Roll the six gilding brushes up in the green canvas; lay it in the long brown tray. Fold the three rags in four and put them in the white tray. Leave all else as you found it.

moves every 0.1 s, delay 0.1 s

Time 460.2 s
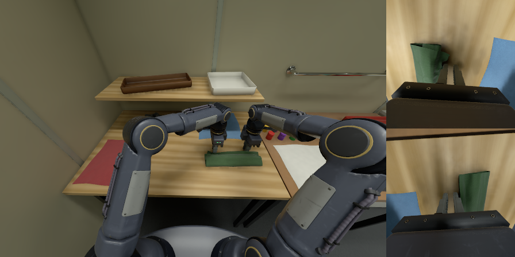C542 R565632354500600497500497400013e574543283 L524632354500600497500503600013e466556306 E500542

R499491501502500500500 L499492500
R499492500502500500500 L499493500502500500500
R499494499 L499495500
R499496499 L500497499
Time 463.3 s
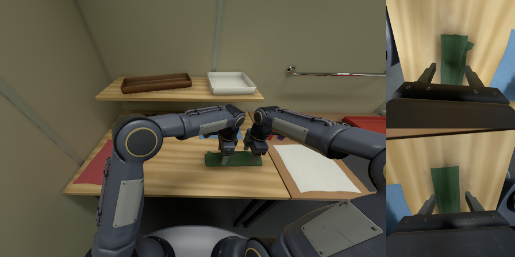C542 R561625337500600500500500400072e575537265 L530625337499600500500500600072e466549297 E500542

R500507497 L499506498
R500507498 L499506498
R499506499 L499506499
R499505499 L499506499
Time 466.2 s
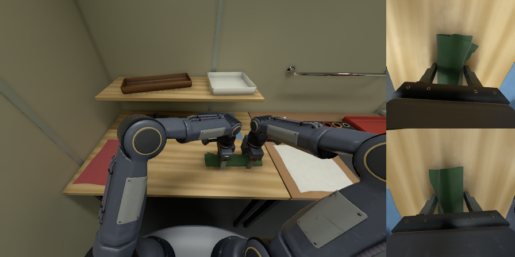C542 R562635338500600500500500400063e575539271 L530635338500600500500500600063e467551300 E500542

R499500499500500500497 L499499499500500500497
hold
R499499500500500500497 L499499499500500500497
hold
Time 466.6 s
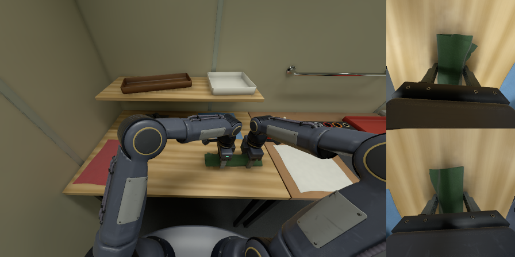C542 R561635338500600499500499400059e575539271 L530635338500600500500500600059e467551300 E500542

hold
hold
hold
L500500500
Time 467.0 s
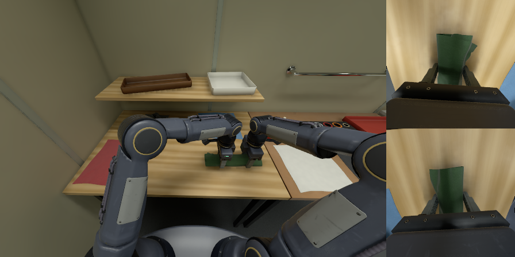C542 R561635339500600499500499400059e575539271 L530635338500600500500500600059e467551300 E500542

hold
hold
L499499499
hold
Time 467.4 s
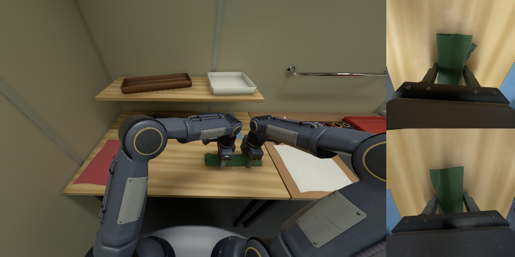C542 R562635339500600499500499400059e575539271 L531635339500600500500500600059e467551300 E500542

hold
hold
hold
hold
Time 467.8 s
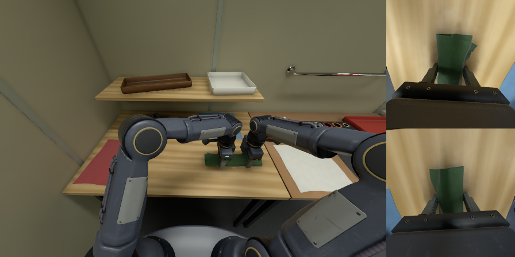C542 R561635339500600500500500400059e575539271 L531635339500600500500500600060e467551300 E500542

hold
R500499499
L499498499
R499498499
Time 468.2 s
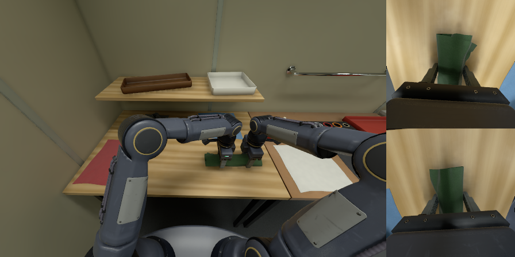C542 R562635339500600499500499400059e575539271 L531635338500600500500500600059e467551300 E500542

hold
L499498499
R500498499
R500497499 L500498499
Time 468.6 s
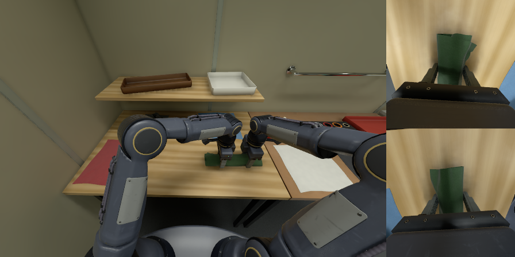C542 R561634338500600499500499400059e575539271 L530634338500600500500500600059e467551300 E500542

L499498500
R499498500 L499498500
R499498500 L499497499
R499497499
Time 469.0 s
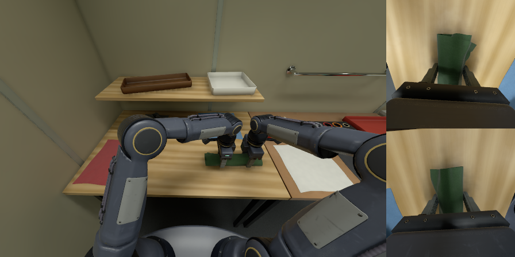C542 R561634339500600499500499400059e575539271 L531634339500600500500500600059e467551300 E500542

L499498499
R499498499 L499498499
R499498499
L499498499
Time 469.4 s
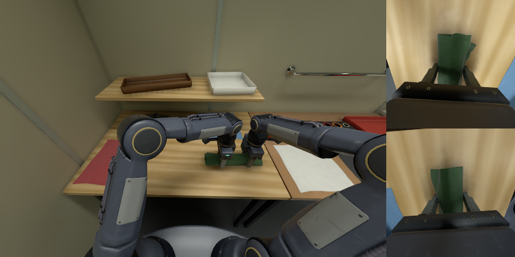C542 R561633338500600499500499400059e575538270 L530633338500600500500500600059e467551300 E500542

R500497500 L499497499
hold
R499498499
R499498499 L499498499
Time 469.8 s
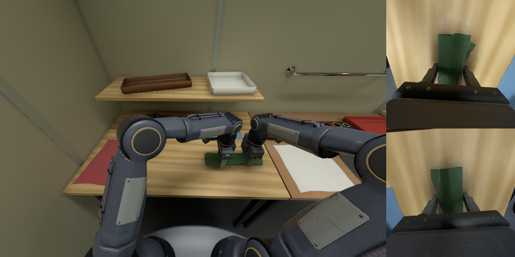C542 R561633339500600499500499400059e575538270 L531633338500600500500500600059e467551299 E500542

hold
hold
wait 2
R498499500 L498499500
R496499500 L496499500
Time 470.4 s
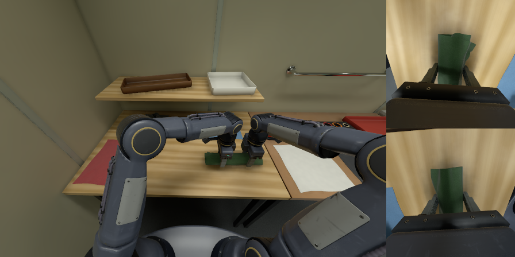C542 R561632339500600499500499400059e574538270 L530632339500600500500500600059e466551299 E500542

R493499500501499500500 L493499500500499500500
R491499500 L491499500
R488499501500499500500 L488499500
R486499501 L486500500500499500500
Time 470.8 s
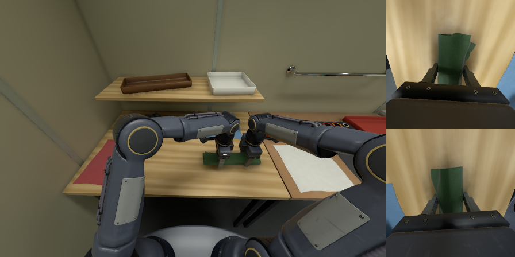C542 R558632339500600500501500400059e574538271 L527632339500600500499500600059e464550299 E500542

R483499502500498500500 L483499501500498500500
R482499503 L482498501
R481499503500499500500 L481499501500499500500
R480499502500498500500 L480499501500498500500
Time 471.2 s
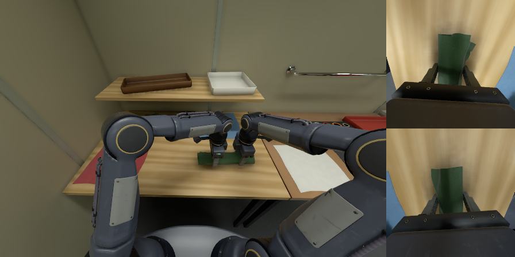C542 R551632341500600500503500400059e572539274 L520632340500600500497500600059e459548298 E500542

R480499502 L480499501
R480498502501498500500 L480499501500498500500
R480499502 L481499501
R480499502500498500500 L480499501500498500500
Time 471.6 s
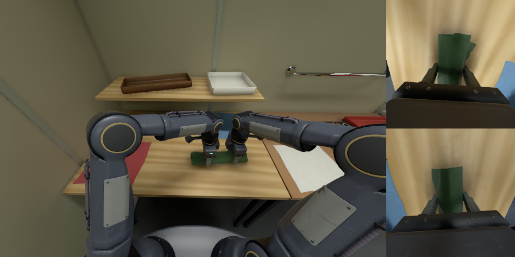C542 R542632342500600500506500400059e570539277 L512632340500600500495500600059e453546296 E500542

R480499503e490501509 L480499501
R480499503500498500500 L480499501500498500500
R480499502 L480499501
R480499502500498500500 L481499501500498500500
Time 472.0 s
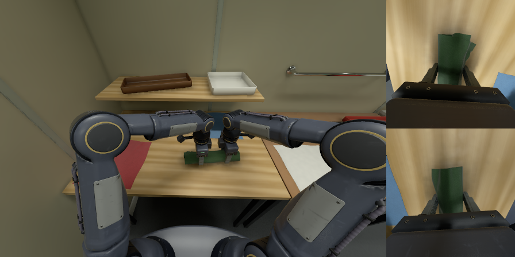C542 R534632343500600500508500400059e566539281 L503632341500600500492500600059e448544294 E500542

R480499502 L480499501
R481499503500498500500 L481499501500498500500
R481499502 L481499501
R482499502 L482499501
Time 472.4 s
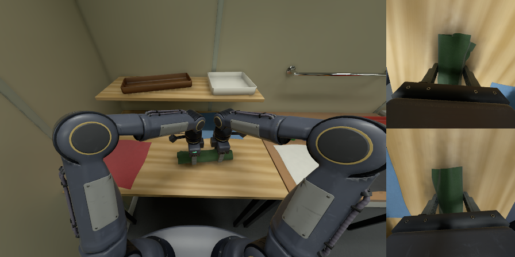C542 R527632345500600500510499401059e564540284 L496632342500600499490501600059e444543293 E500542

R484499502501498500500 L484499501501499500500
R487499502 L487499500501498500500
R489499501500499501500 L490499500
R492499500 L491499500
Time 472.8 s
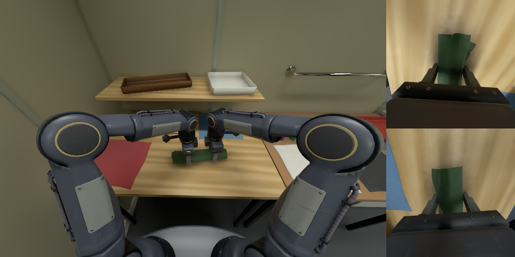C542 R520632346500600500512500401059e560541287 L489632342500600500488500599059e439542290 E500542

R494499500500499500500 L494499500
R496499500 L496499500500499500500
hold
hold
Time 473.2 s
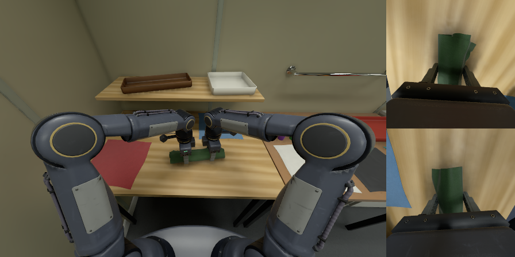C542 R518632346500600500513500401059e560541288 L488632343500600500488500599059e439542290 E500542

hold
hold
hold
R501500499
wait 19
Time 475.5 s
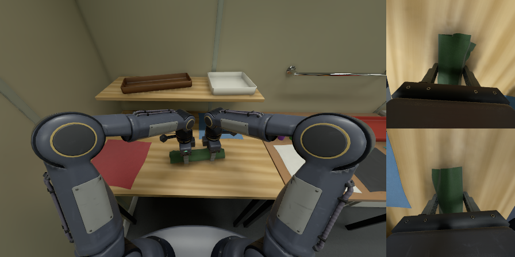C542 R518632346500600500513500401059e560541288 L488632343500600500488500599059e439542290 E500542

hold
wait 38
L500499499
R500496499 L500497500
R500492499e499493500 L500493500e500494502
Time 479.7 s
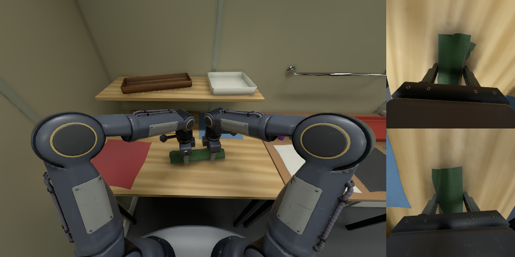C542 R518632346500600500513500401059e560541288 L488632343500600500488500599059e439542290 E500542

R500488499e499487501 L500488499e500488502
R500485499e499483502 L500484499e501484502
R500481499e500482501 L500481499e501482501
R500477499e500480500 L500477499e500480500
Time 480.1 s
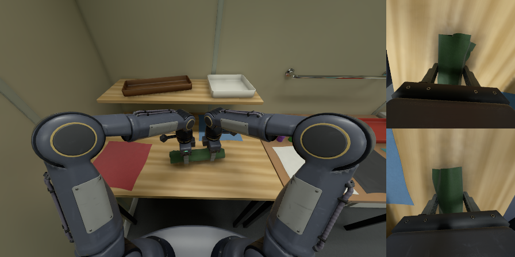C542 R525632350500600500513500401059e566540291 L494632346500600500487500599059e445541293 E500542

R500473499e500478499 L500473499e500478499
R500474499e500478499 L500474499e500478500
R500476499e500479500 L500476500e500479501
R500477499e500479501 L500478500e501479501
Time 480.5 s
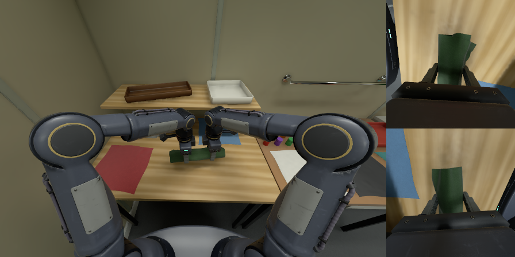C542 R522627346500600500512500401059e563537286 L491627342500600500488500599059e441537289 E500542

R500478499e500479501 L500478499e501479501
R500479499e500480501 L500478499e500480501
R500479499e500480501 L499479499e500480501
R500478499e500480501 L500479499e501480501
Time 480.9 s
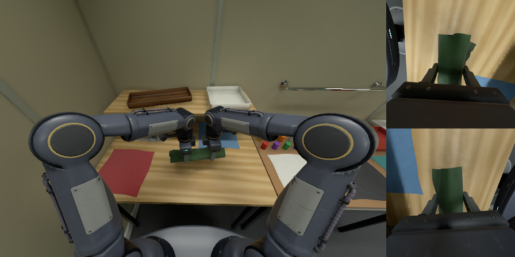C542 R526633351500600500514500401059e568543292 L495633347500600500487500599059e446543293 E500542

R500479499e499480501 L500479499e501480501
R500480499e499480501 L500480500e501480502
R500479499e500480501 L499479500e501480501
R500478499e500479501 L500478499e500480501
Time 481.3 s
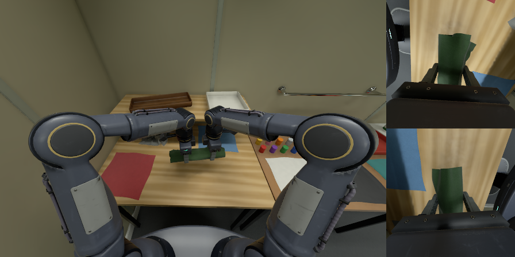C542 R523631348500600500512500401059e564540288 L492631345500600500488500599059e442541292 E500542

R500480498e499480501 L500479499e500480501
R500478499e499479501 L499478499e501479501
R500478499e500479501 L500479499e501479501
R500479499e500480501 L500479499e500480501
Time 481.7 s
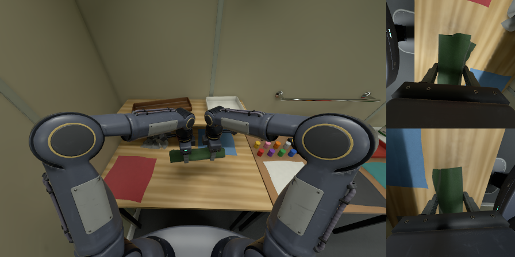C543 R519632348500600500513500401059e561542288 L489632344500600500488500599059e439542291 E500542

R500478499e500480501 L500478499e500480501
R500479499e500480501 L499479499e501480501
R500478499e500479501 L500478499e501479501
R500479498e499479501 L500478499e501479501
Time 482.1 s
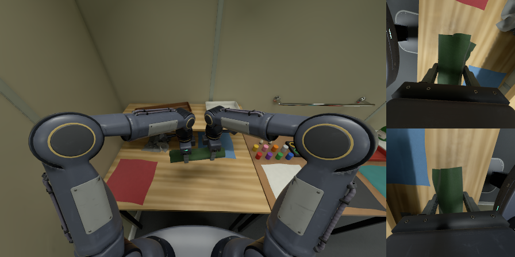C541 R523629347500600500513500401059e565538288 L493629344500600500487500599059e443539290 E500542

R500478499e499479501 L500478499e500480501
R500479499e500480501 L500479499e500480502
R500478499e500479501 L499479499e501480501
R500478499e500480501 L500478499e501480501
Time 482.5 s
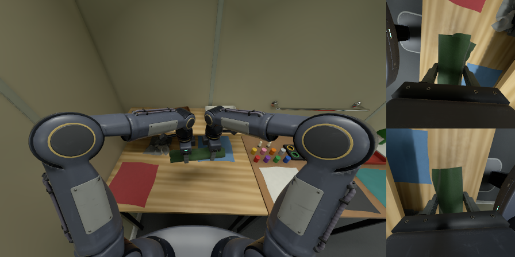C542 R522630349500600500513500401059e564539290 L492630346500600500487500599059e442540292 E500542

R500478499e500480501 L500478499e501480501
R500481499e499480502 L500480499e501480502
R500485498e499480503 L499485499e501481503
R500489498e499486503 L499489499e501486503
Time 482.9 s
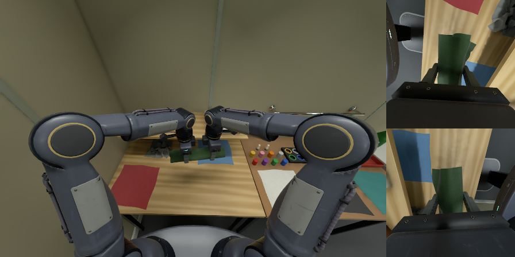C542 R521631347500600500512500401059e562540288 L490631344500600500488500599059e441541291 E500542

R500494499e499493502 L500494499e501493502
hold
hold
hold
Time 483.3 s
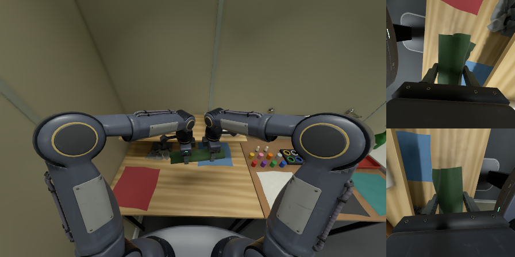C542 R522635348500600500513500401059e563544289 L492635344500600500487500599059e442545292 E500542

hold
hold
B501501500
B502502501
B503504502
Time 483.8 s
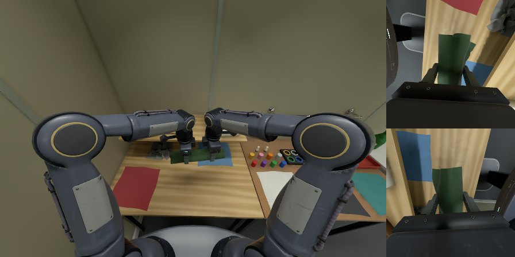C542 R522635348500600500513500401059e563544290 L491635344500600500487500599059e442545292 E500542

B503505503
B504506503
B505506503
B506507503
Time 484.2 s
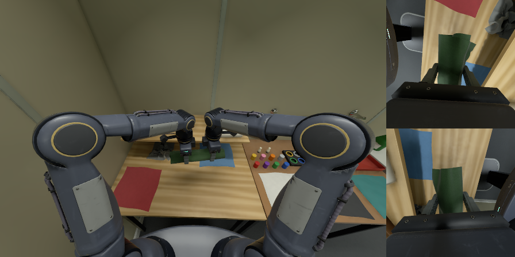C542 R524637349500600500513500401059e565546291 L493637346500600500488500599059e444546293 E500542

B506507504
B506508504
B506508504
B507508504
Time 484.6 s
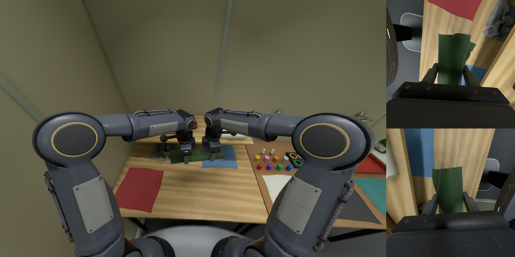C542 R517638346500600500513500401059e558547287 L486638342500600500487500599059e437548289 E500542

B507508504
R500499499 B506508504
B505507504
B504506503
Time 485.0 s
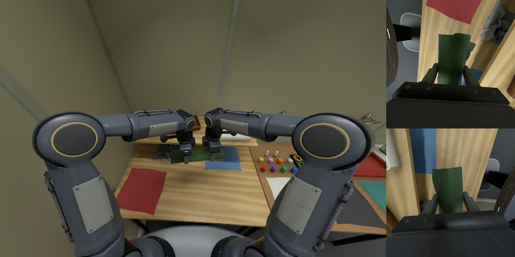C542 R523632349500600500514500401059e564541290 L492632345500600500487500599059e443542292 E500542

B504505502
B504504502
B503503502
B501502501
